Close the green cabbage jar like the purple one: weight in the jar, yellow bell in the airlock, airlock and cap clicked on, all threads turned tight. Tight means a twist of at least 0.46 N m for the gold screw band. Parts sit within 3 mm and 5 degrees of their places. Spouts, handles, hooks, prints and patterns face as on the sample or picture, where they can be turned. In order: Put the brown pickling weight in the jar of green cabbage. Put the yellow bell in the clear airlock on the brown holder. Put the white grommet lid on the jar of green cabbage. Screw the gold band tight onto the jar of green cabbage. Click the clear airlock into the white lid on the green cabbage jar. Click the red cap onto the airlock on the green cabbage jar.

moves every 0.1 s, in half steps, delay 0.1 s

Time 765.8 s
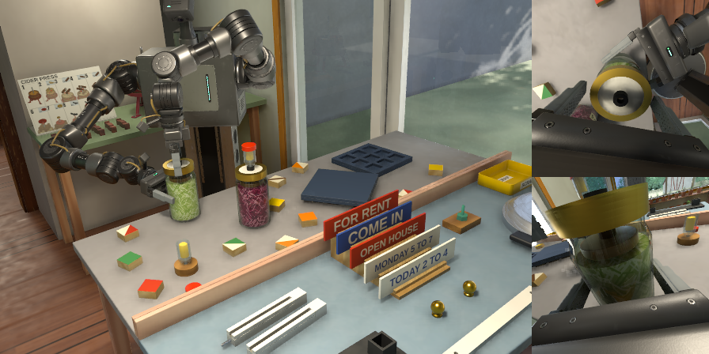C525 R427669586584517449448500415093e310655647 L425649588500600500475501597105e477559618

L500500500500394500500
L500500500500394500500e505516490
L500500500500392500500e500502498
L498500500500392500500
L500500502500394500500e498496502
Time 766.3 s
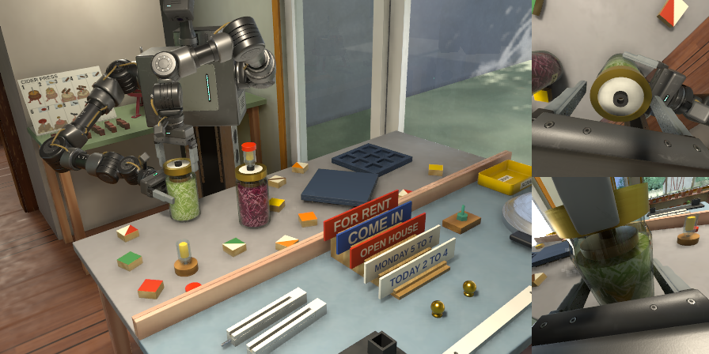C525 R427669586584517449448500415093e310655647 L425649588500600500407500536105e478563616

L500500500500394500500
L500498500498394500500e500496502
L500500500500392500500e500500500
L500500500500394500500e498494504
L500500502500394500500e500500500
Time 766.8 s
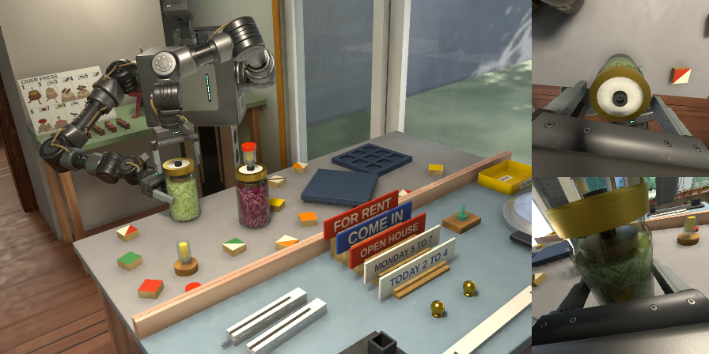C525 R427669586584517449448500415093e310655647 L425649588500600500422500437105e478563616

L500500502500394500500e500498502
L500500500500394500500e500500500
L500500500500394500500e500504498
L500500500500394500500e500500500
L500500500500398500500
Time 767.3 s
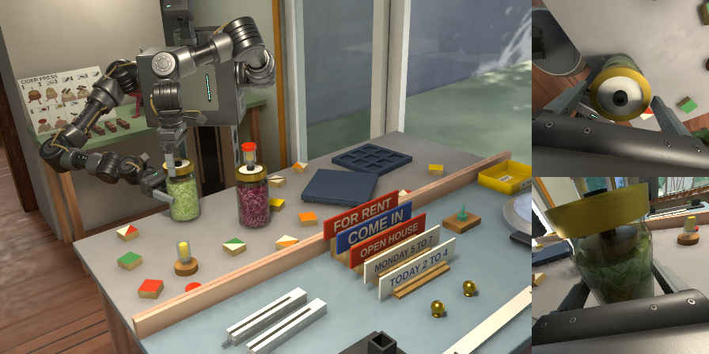C525 R427669586584517449448500415093e310655647 L424649588500600500496500400105e478563616

L500500500500416500500e498496502
L500500500500436500472
L500498500500462500500
L500500500500480500500e502498502
hold
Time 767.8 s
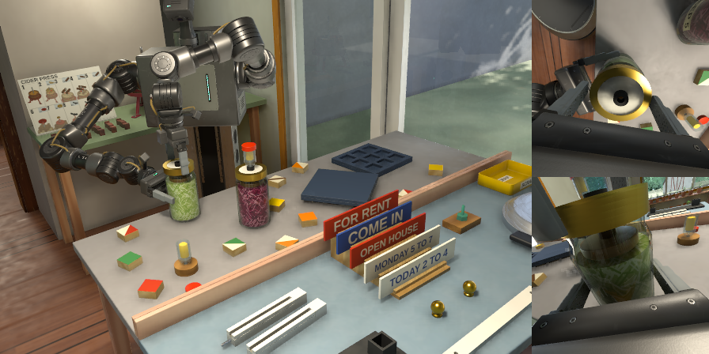C525 R427669586584517449448500415093e310655647 L424649588500600500553500415090e478563616

hold
hold
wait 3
L502500500500522500500
L502500500500546500500
L502500500500574500500
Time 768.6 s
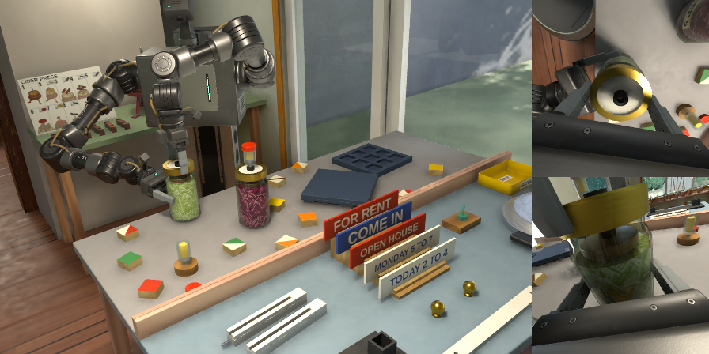C525 R427669586584517449448500415093e310655647 L424649588500600500545500411089e478563616

L502500500500596500500
L502500500500608500500e491476515
L502500500500608500500
L502500500500610500500
L502500500500610500500
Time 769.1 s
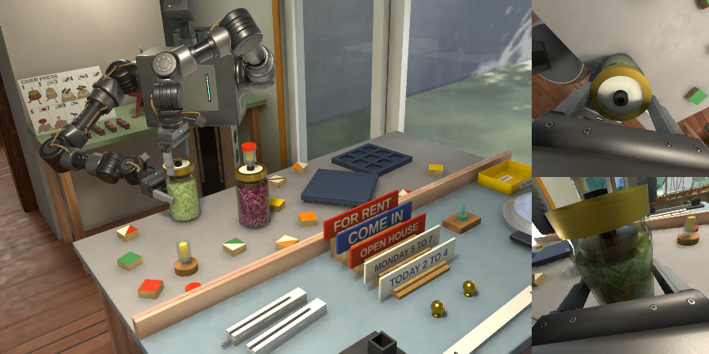C525 R427669586584517448448500415093e310655647 L424649588500600500463500407089e476558619

L502500498500610500500e485476517
L502500498500610500500
L500500498498610500500e493488509
L500500498498610498500e498500500
L500500498498610500500
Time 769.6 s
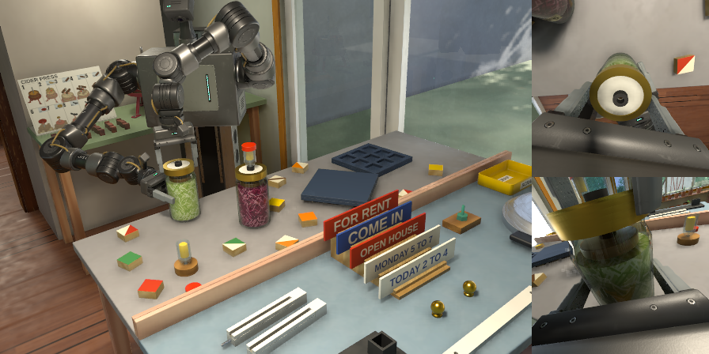C525 R427669586584517448448500415093e310655647 L425649588500600500401500488089e474554622

L500500498500610500500e498498500
L500500498500610498500e496500500
L500500498500606500500e502504498
L500500498500588500500
L500500498498568500500
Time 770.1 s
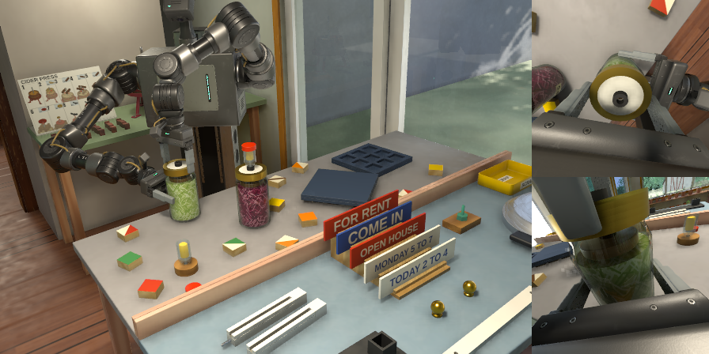C525 R427669586584517448448500415093e310655647 L425650588500600500425500566089e474554622

L498500498498546500500
L498500498500532500500e500504496
L498500498500526500500e503510492
L500500498500526500500
L498500500498526500500
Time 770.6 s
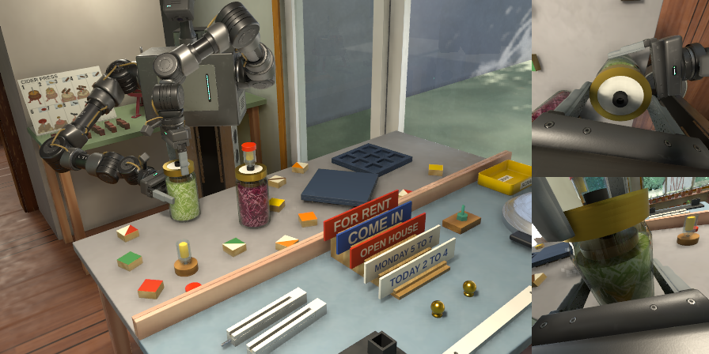C525 R427669586584517448448500415093e310655647 L425650588500600500452500588089e474554621

L498500500498524500500
L498500498500524500500
L498500498500524500500
L498500498500524500500
L498500500500526500500e502504498
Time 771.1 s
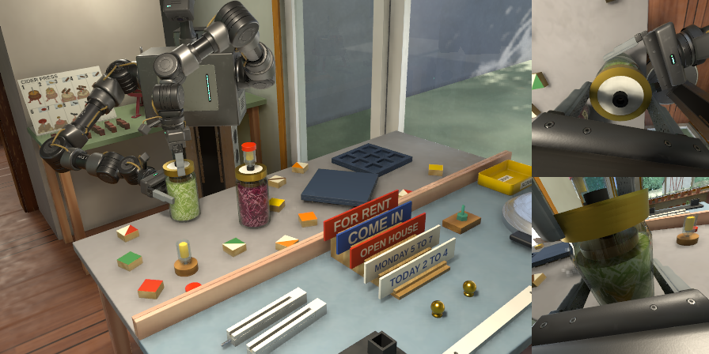C525 R427669586583517448447500415093e310655647 L425650588500600500471500596089e474554622

L500500500498530500500e505508494
L502500500500528500500
L502500500500520500500
L502500500500516498500
R500500500500498500500 L500500500500498500500
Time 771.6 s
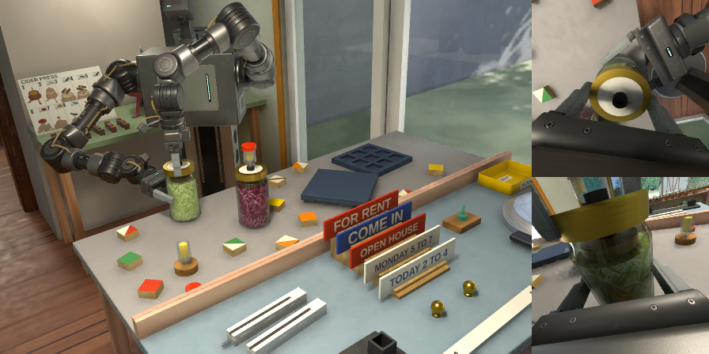C525 R427669586582517446445500416093e311656647 L425650588500600500488500599088e474554621

hold
hold
hold
hold
L500500500500506500500
L500500500500514500500
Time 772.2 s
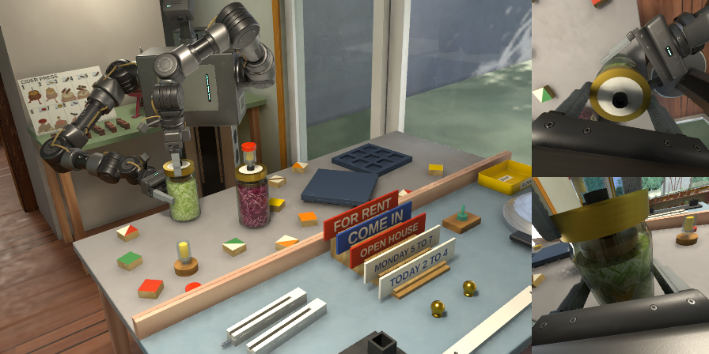C525 R427669586583517447447500415093e311656647 L425650588500600500487500599088e474555621

L500500500500514500500
hold
hold
R500500502500494500517 L500500502500508500520
hold
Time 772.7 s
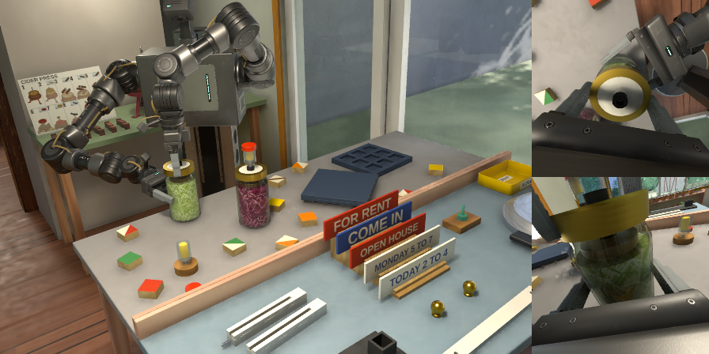C525 R427669586581517445444500417093e311657647 L425650588500600500491500600088e474554621

hold
hold
hold
hold
R500498502 L500498500
R493496507 L500488500
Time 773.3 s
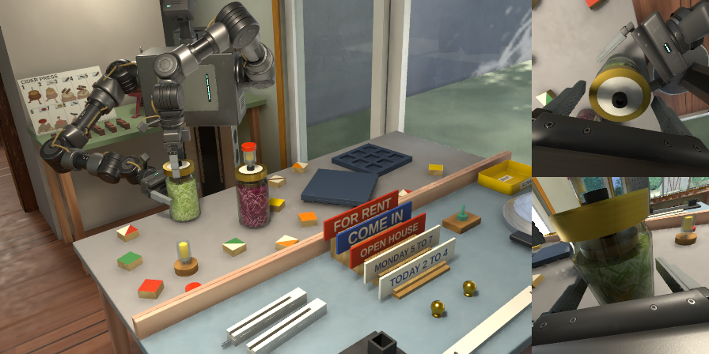C525 R427670586583517447446500416110e311656647 L425650588500600500494500600108e474554621

R481494514 L500474500
R460492525 L500450498496494504500
R443488537 L498434494493484507464
R435482543502502502500 L499432482491476511500
R435472541504506504500 L499442466489470513500
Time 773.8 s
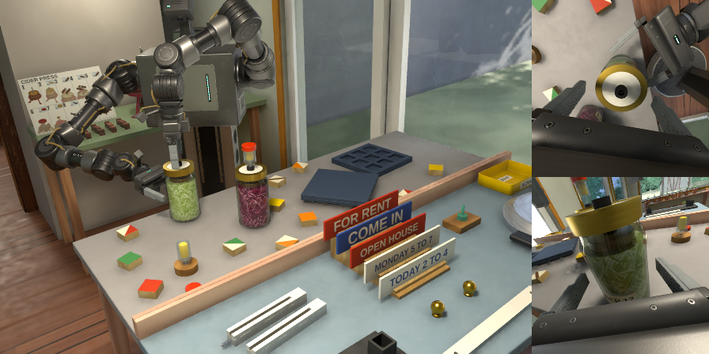C525 R420668591583517447446500416110e303654652 L424641587497600498489502599108e476549624

R446452528508510505500 L504460446487466515500
R461432517511514507500 L504476429485464515500
R470414504513516509500 L505490415485464515500
R471410494513518509462e483390459 L506500407485466515500
R467422467513518509500 L506504405485466515500
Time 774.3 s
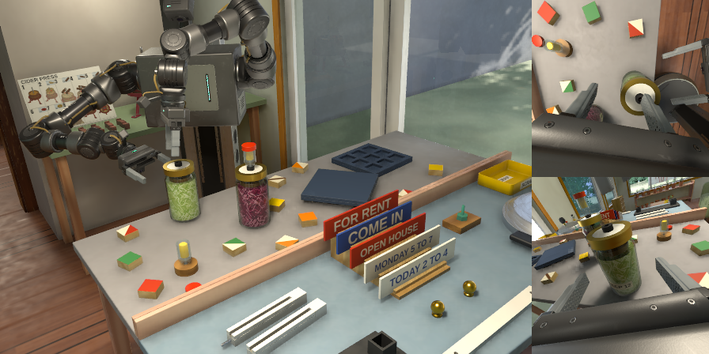C525 R407654598576526441438503422110e291641654 L425631573487598484460510591072e482549624

R465440439515518509500 L506506403485466515500
R463462413515520511500 L506510405485466515500
R462480399515520511500 L509518409485466513500
R463502395515518509500 L511524417483464513500
R463516395513518509500 L512530421483464515500
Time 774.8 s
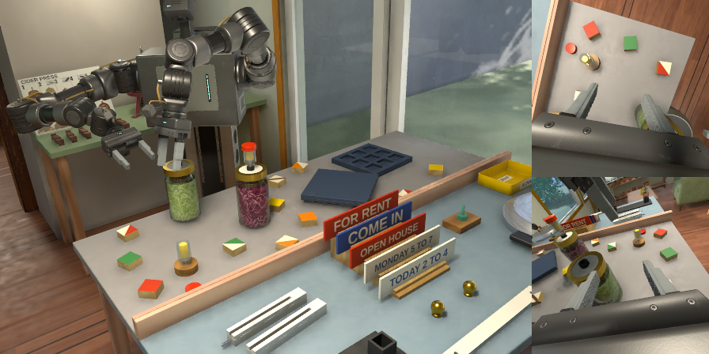C525 R397640578561540432424506435072e294616643 L427634547482592466431513571072e481561617

R464538399513520511500 L514536427483466515500
R466552404513520511500e540496469 L516542430485466515500
R469566412513518509500e542504471 L519550436485466515500
R469572418513518509500 L520556444485466515500
R474568428511516509500 L520564452485466515500
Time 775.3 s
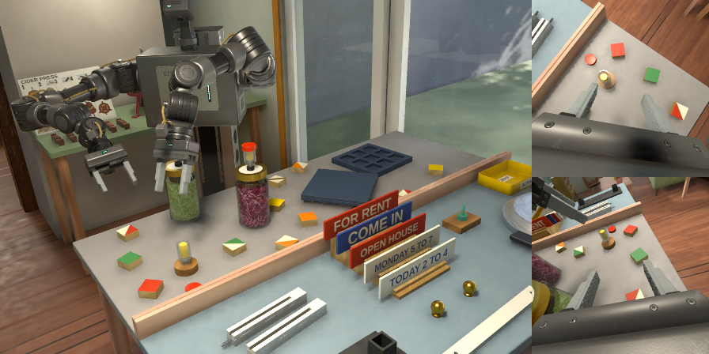C525 R389650556548552429415507448072e301615637 L430643530483585451413510547072e481572612

R479556440509514507500 L521568456485466515500
R484542457506510505500 L523572462485466513500
R490526475504506504500 L521568468485470511500
R495512488 L516550477489478509500
L511532487493486507500
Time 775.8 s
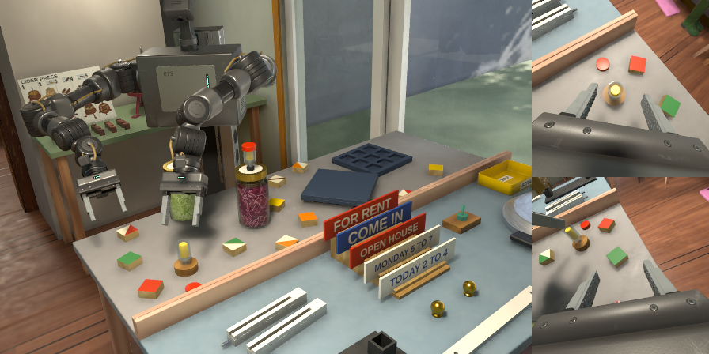C525 R384663541537560429410506457072e310618632 L436662518490576435401502517072e482590607

L505514494
hold
L500498500500500500500
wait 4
L500500498
hold
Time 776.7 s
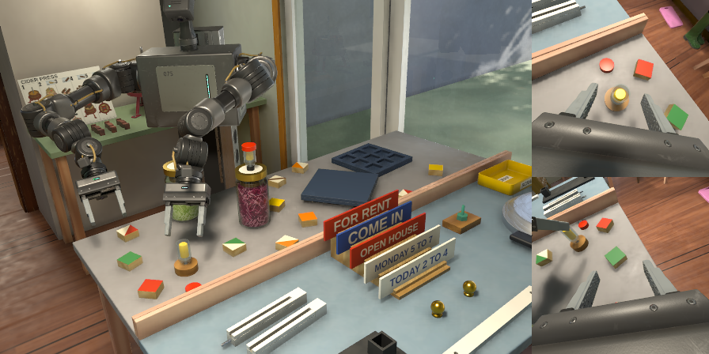C525 R383663541537560429410506458072e310618632 L437665517492574434401500512072e482591606

L500500500
hold
hold
L500506498500500500484
L500514494
L497524490
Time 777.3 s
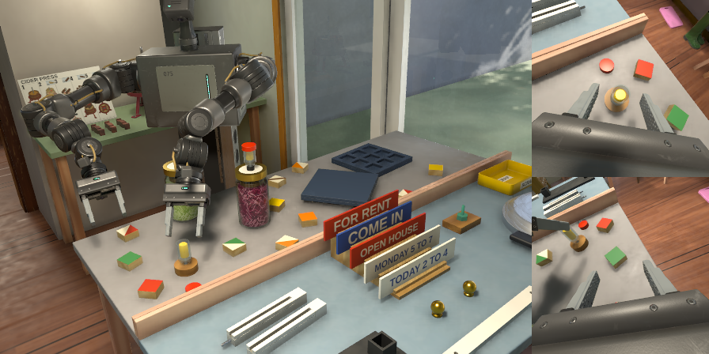C525 R383663541537560429410506458072e310618632 L437666517492574434401500512061e482592606

L495528488
L495530488
L497530488
L497524490
L497518492
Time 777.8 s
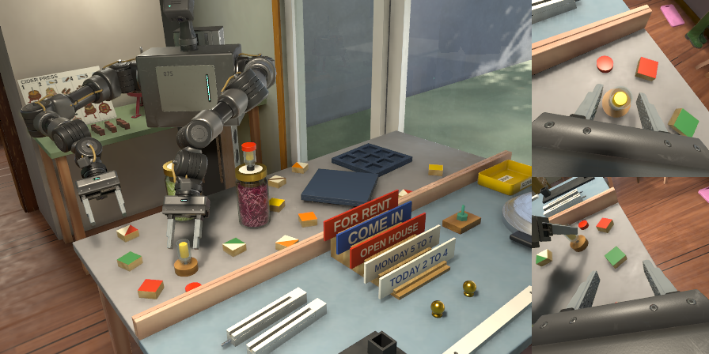C525 R383663541537560429410506458072e310618632 L436673513492574434401500512056e478600606

L498510496
L500502498498500500465
L500500500
hold
L500502500
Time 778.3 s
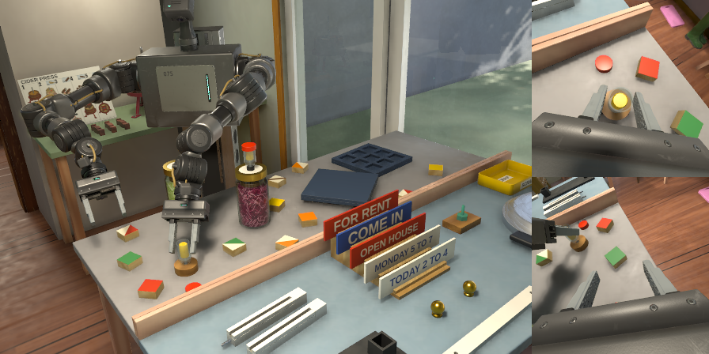C525 R384663541537560429410506458072e310618632 L436675513492574433401500512033e477601606

hold
hold
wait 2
L500490500
L500476502
L500448502
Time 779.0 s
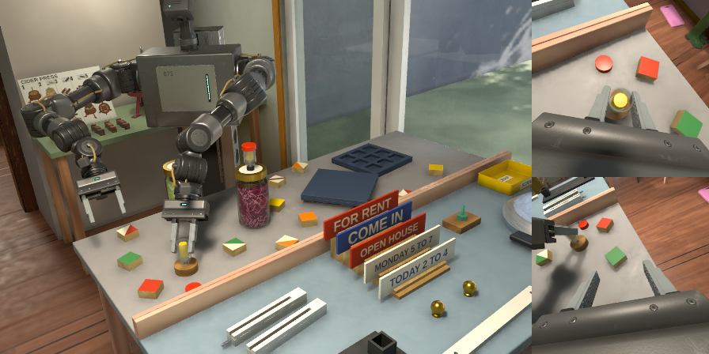C525 R383664541537560429410506458072e310618632 L436674513492574433401500512033e477601606

R500498502 L499426508
L496410524
L491404543
L487408563
L482420580
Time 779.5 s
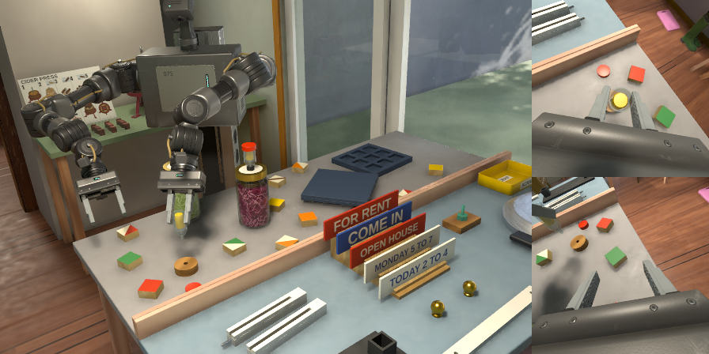C525 R383663541537560429410506458072e310618632 L435654519492574433401500512033e482587607

L481428588
L479432590502498500500
L479432590
L479432590
L479432590e501434532
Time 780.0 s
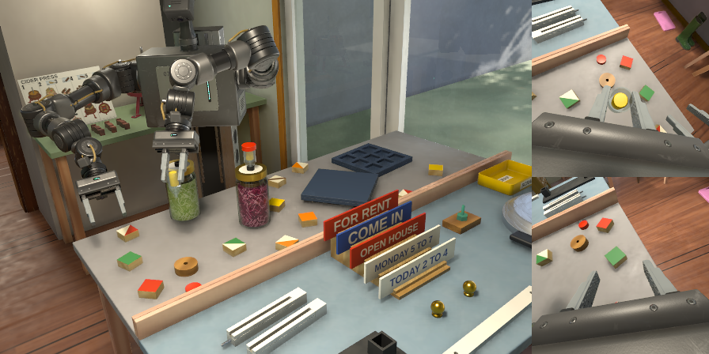C525 R383663541537560429410506458072e310618632 L429633543492574433401500512033e489566614

L481434592e495434535
L482440598e493436537
L482448602500498500500e487432543
L487462605e480426552
L489476611e475420562
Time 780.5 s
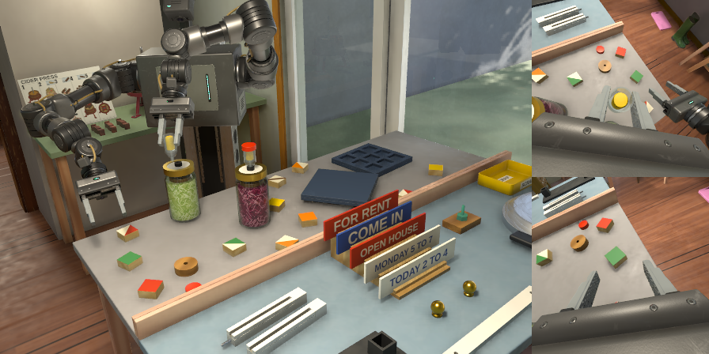C525 R384663541537560429410506458072e310618632 L425620565492573432401500511033e488553622

L497496615e476436556
L501510612e472446552
L506522602e466454549
L507528586502498500500e465466539
L505524558e474484522
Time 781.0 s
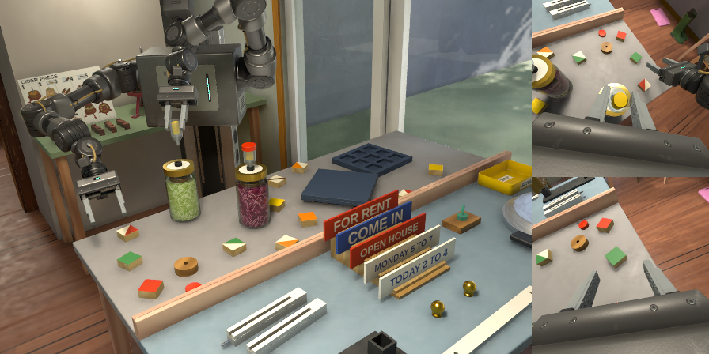C525 R384663541537560429410506458072e310618632 L425620592492573432401500511033e481536636

L503518536
L503510516
hold
hold
hold
L498502494
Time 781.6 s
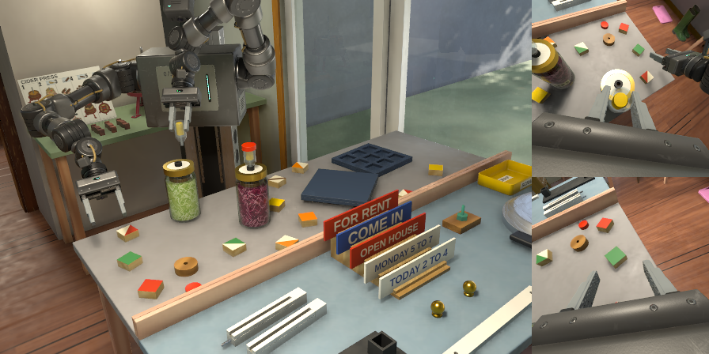C525 R384663541537560429410506458072e310618632 L426624599493574433401500510033e477534639

L497504484
L497506468
L496508454
L496510446
L494512450
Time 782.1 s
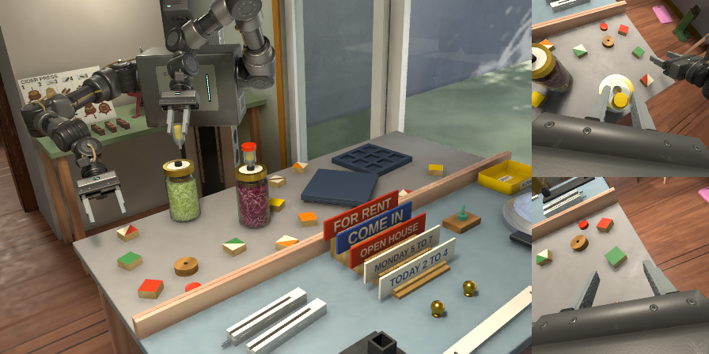C525 R383663541537560429410506458072e310618632 L425625593493574433401500510033e478537635

L495514462
L498516478
L499518492
L500520498
L500520500
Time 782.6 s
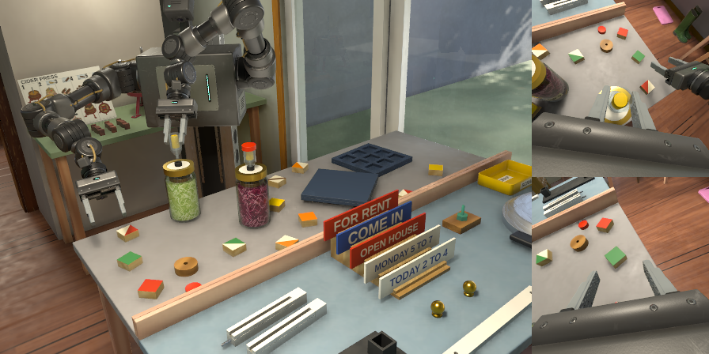C525 R383663541537560429410506458072e310618632 L424629585493574433401500510033e478543629

L500516500
L500508500
hold
hold
L500504502
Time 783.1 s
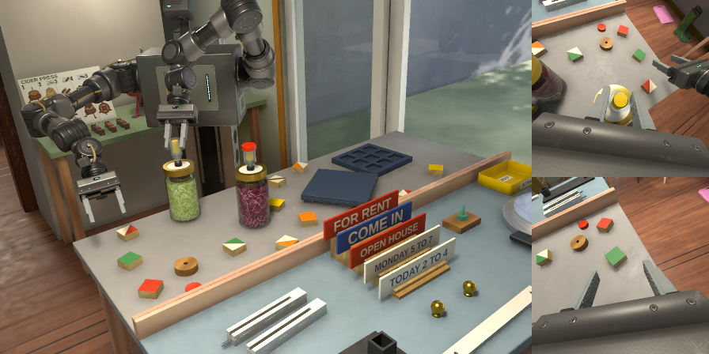C525 R383663541537560429410506458072e310618632 L424632585493574433401500510033e478545628

L500510500
L500516500e490504499
L500516500e490504497
L500516500
L500520500
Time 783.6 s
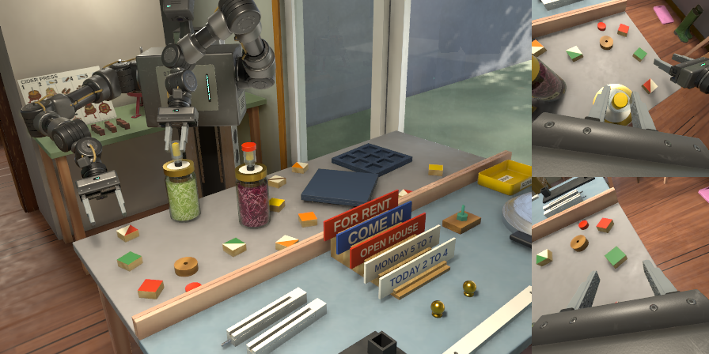C525 R383663541537560429410506458072e310618632 L424634585493573432401500510033e476545628

L500526498
L500530498
hold
hold
L500534496
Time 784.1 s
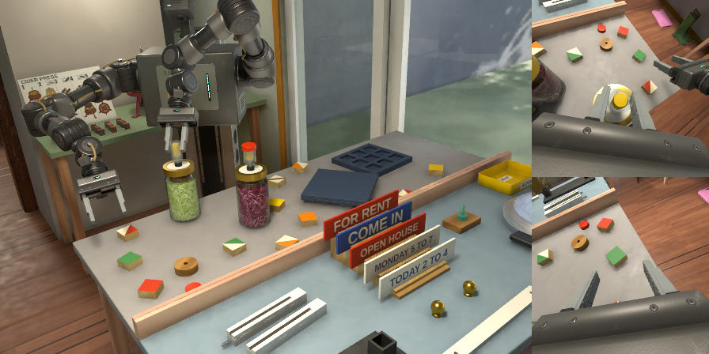C525 R384663542537560429410505458072e310618632 L424634585493572431400500510033e475546627

L500538496
L500540496
L500542498
hold
hold
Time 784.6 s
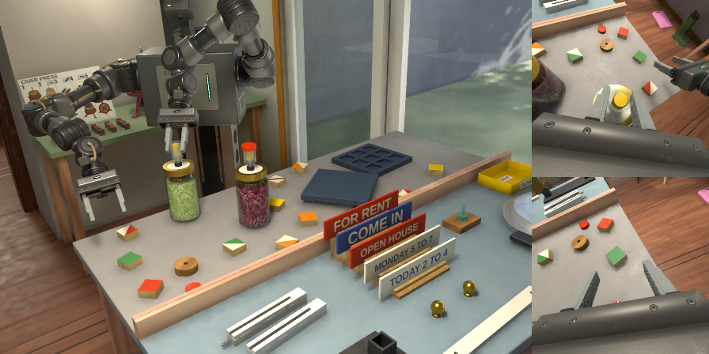C525 R384663542537559429410505458072e310618632 L424635585493571430400500510033e475546627

L500536498
L500522498
L500510500
L500500502
L500494502
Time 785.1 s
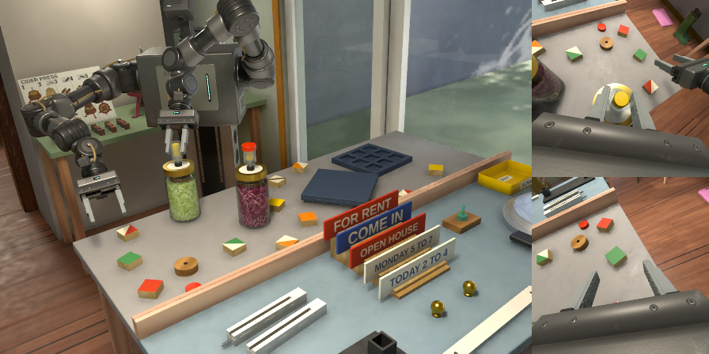C525 R383663542537560429410506458072e310618632 L424636585493572431401500510033e475547627

L500488502
L500488502502500500500
hold
hold
hold
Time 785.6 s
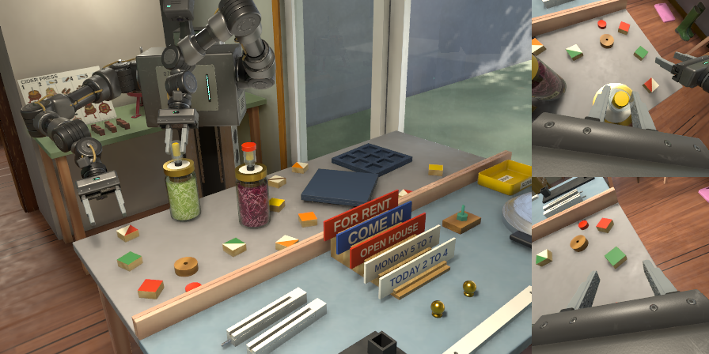C525 R383663541537560429410506458072e310618632 L424636584493574433401500510033e476546627

L498490504
L500498502500500500500
hold
hold
hold
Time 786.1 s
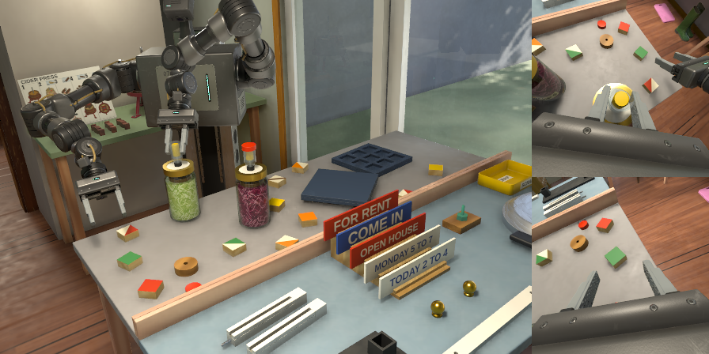C525 R383663541537560429410506458072e310618632 L424636584493574433401500510033e476546627

L500498502
hold
hold
hold
L500500500
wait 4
L500500500500500500517
hold
hold
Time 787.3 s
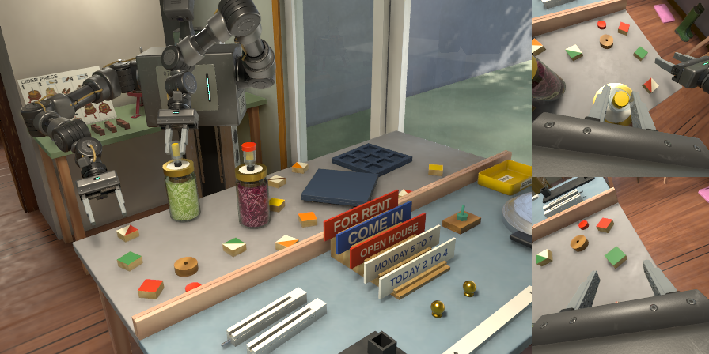C525 R383663541537560429410506458072e310618632 L424636584493574433401500510033e476547627

hold
hold
hold
L500492506
L501480512
L501466518
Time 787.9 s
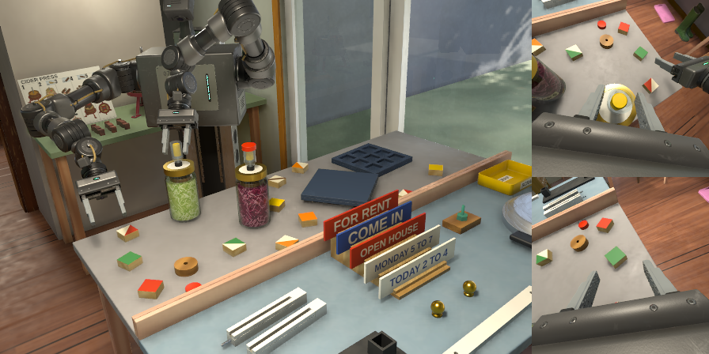C525 R383663541537560429410506458072e310618632 L424635585493574433401500510050e476546627

L502456526
L502442528500500500540
L502430522500500500540
L503426512500500500540
L502432498500500500540e523468534
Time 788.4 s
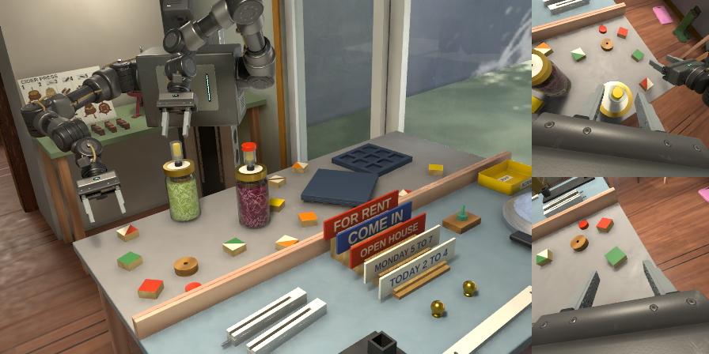C525 R383663541537560429410506458072e310618632 L425623590493574433401500510057e480538634

L499446492500500500539
L497462492
L498480496
L500492498
hold
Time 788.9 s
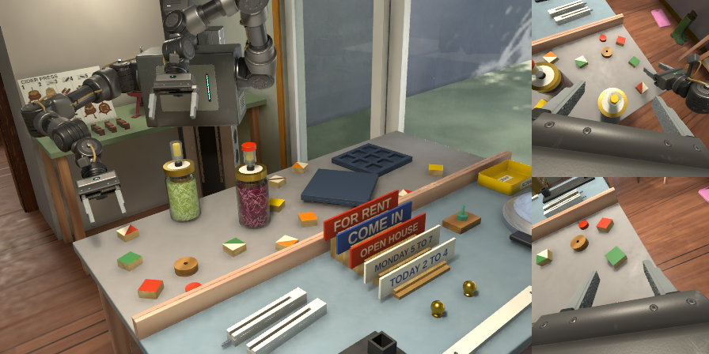C525 R383663541537560429410506458072e310618632 L425610589493574433401500510110e484533640

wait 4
L502502500
hold
hold
hold
B502500504
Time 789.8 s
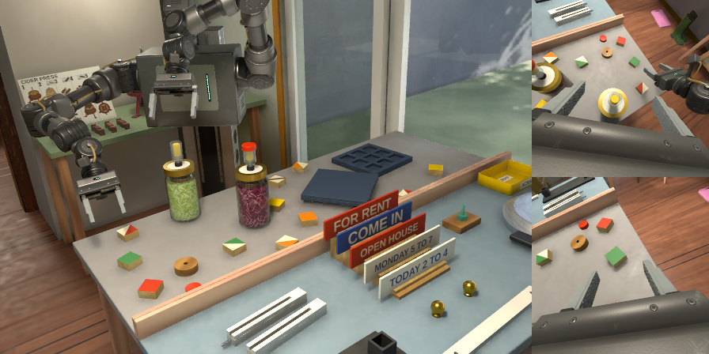C525 R383663541537560429410506458072e310618632 L425611589493574433401500510110e484533640

B506500516
B513500534
R506502496 B520501550
B524501560
R508502496 L506502496 B526502564
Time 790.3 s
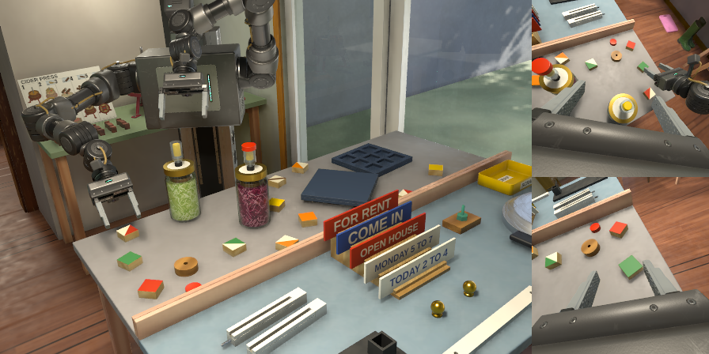C525 R399663534544559432414506450072e319618617 L436610585499574432400500501110e491533641

B526502566
L502498504 B524501560
B519501548
R496500501 B514501534
L493498503 B507500519
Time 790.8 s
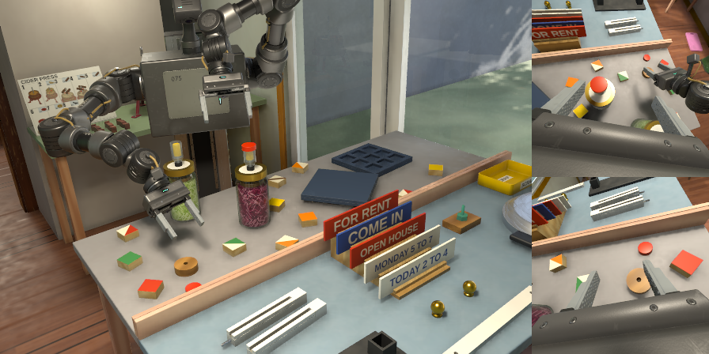C525 R444664520557560444427506432072e346618584 L468611578514574434402500479110e508533645

R493498502
hold
hold
R500500500
hold
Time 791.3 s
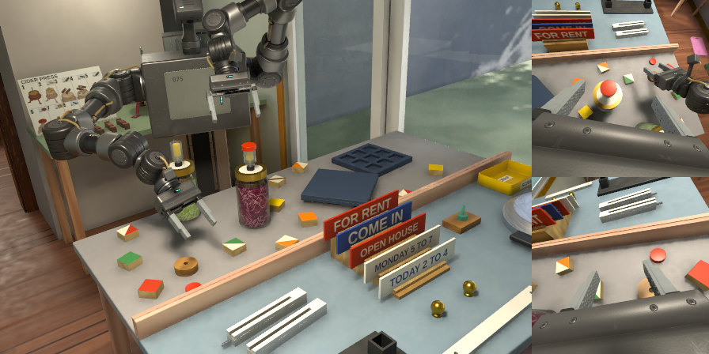C525 R449663519559560446429506429072e349618580 L471610578516574434403500476110e510533646

L500500500
L498498501
hold
hold
hold
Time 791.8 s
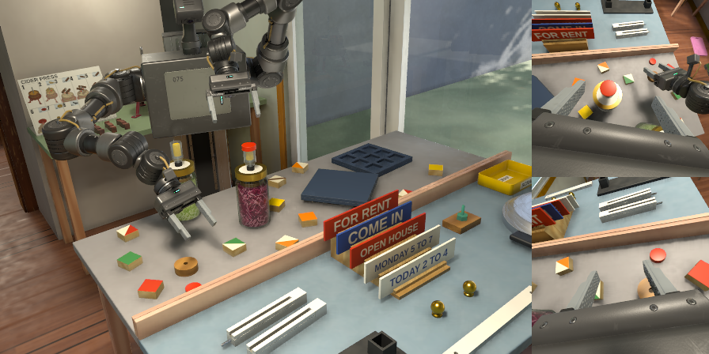C525 R449663519559560446429506429072e349618579 L471610578516574434403500476110e510533646

R498504491501502502500
R496510482503504503500
R495522465505510505500
R491534448506514510500
R488546428508518515500
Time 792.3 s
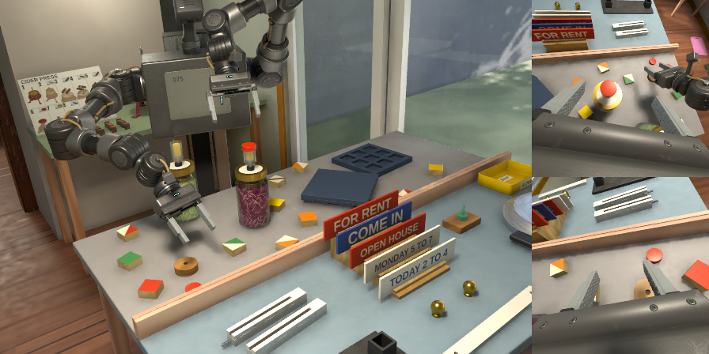C525 R448667514555563445426505433072e355618579 L472610578516574434403500476110e510533646

R487550420510520515500
R487548426510520515500
R488540437507518512500
R491526456506512510500
R493516473502508507500
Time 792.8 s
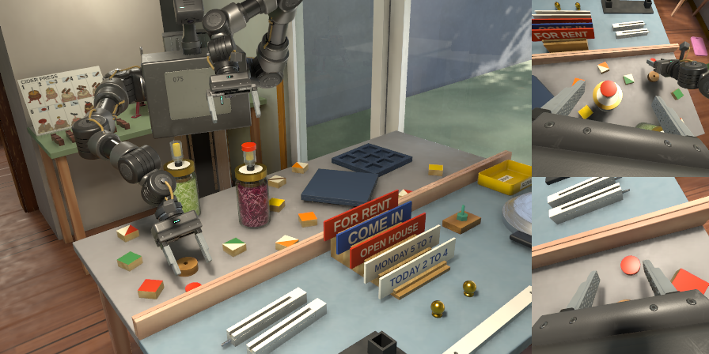C525 R445678496538573443416501446072e376618579 L472611578516574435403500476110e510533646

R497506487
R499504498500502500500
R498500499
hold
hold
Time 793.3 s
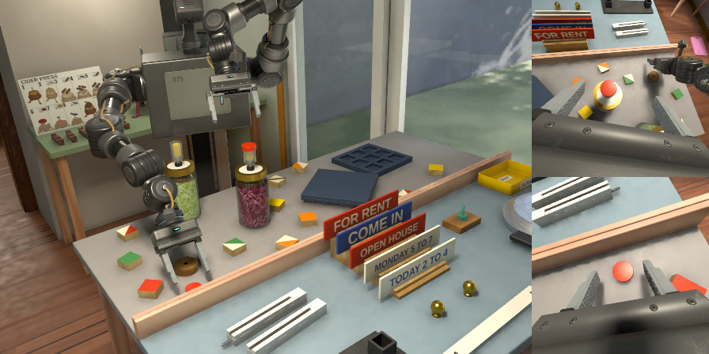C525 R444680494535574443415500448072e379618579 L472610578516574435403500476110e510533646

R502506499500500500486
R504514495
R504522493
R505524489
R505522491
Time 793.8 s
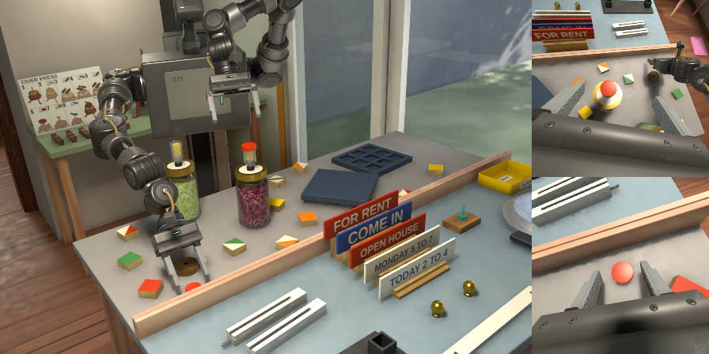C525 R445682493535574443415500448058e382619580 L472610578516574435403500476110e510533646

R504518493
R501510496
R501504498499500502469
hold
R502500501500500500500
